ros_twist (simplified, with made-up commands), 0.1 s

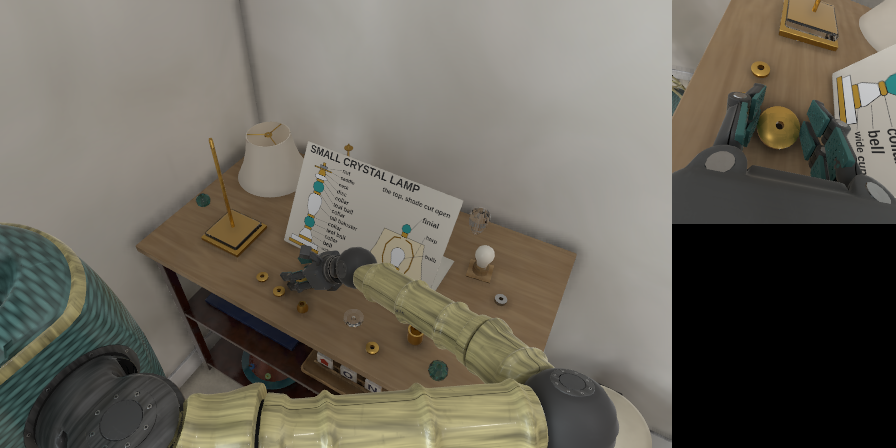R 583 -52 39, 8 76 -64, 100 -9 1, 54. Base. Camera 30 -544 943, 58 40 -71, 54 -84 -3

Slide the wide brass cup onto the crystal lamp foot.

twist: {linear: {x: 0.013, y: 0.069, z: 0.184}, angular: {x: 0.02, y: 0.00, z: 0.34}}
gripper: {position: 0.043}
cmd_vel: {linear: {x: 0.000, y: 0.000}, angular: {z: 0.00}}
